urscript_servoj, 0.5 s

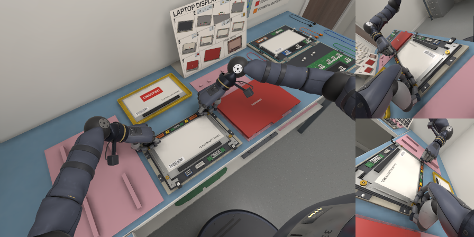R joints 55 44 -62 87 95 -62 -50, 546 -158 2, 1 6 -100, 20 98 6, 0, tips 16 35 106, 19 56 108, 7 44 65, -9 41 58, -21 40 52. L joints 73 34 -86 71 119 -68 -80, 554 118 1, -1 -6 -100, 26 96 -6, 0, tips 18 -36 106, 18 -57 108, 7 -44 65, -10 -41 58, -21 -41 52. Torso joints 643. Base. Camera 216 185 634, 50 -30 -82, -57 -82 -5
servoj([0.9567, 0.7757, -1.0742, 1.5214, 1.6625, -1.0862, -0.8650]) # right
rq_move(254) # right
set_thumb([0.016, 0.035, 0.106]) # right
set_index([0.019, 0.056, 0.108]) # right
set_middle([0.007, 0.044, 0.065]) # right
set_ring([-0.009, 0.041, 0.058]) # right
set_little([-0.021, 0.040, 0.052]) # right
servoj([1.2710, 0.5966, -1.4998, 1.2327, 2.0730, -1.1868, -1.3953]) # left
rq_move(255) # left
set_thumb([0.018, -0.036, 0.106]) # left
set_index([0.018, -0.057, 0.108]) # left
set_middle([0.007, -0.044, 0.065]) # left
set_ring([-0.010, -0.041, 0.058]) # left
set_little([-0.021, -0.041, 0.052]) # left
set_torso([0.643])
set_base([0.000, 0.000, 0.0000])

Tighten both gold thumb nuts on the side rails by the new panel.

servoj([0.6212, 0.7407, -0.7882, 1.9105, 0.6972, -1.1382, 0.3985]) # right
rq_move(255) # right
set_thumb([0.019, 0.048, 0.099]) # right
set_index([0.021, 0.046, 0.102]) # right
set_middle([0.007, 0.045, 0.062]) # right
set_ring([-0.010, 0.043, 0.056]) # right
set_little([-0.022, 0.042, 0.050]) # right
servoj([1.3417, 0.2159, -1.5838, 0.7040, 2.0186, -1.8089, -2.2454]) # left
rq_move(254) # left
set_thumb([0.019, -0.046, 0.101]) # left
set_index([0.020, -0.046, 0.102]) # left
set_middle([0.007, -0.045, 0.063]) # left
set_ring([-0.010, -0.043, 0.055]) # left
set_torso([0.644])
set_base([0.000, 0.000, 0.0002])
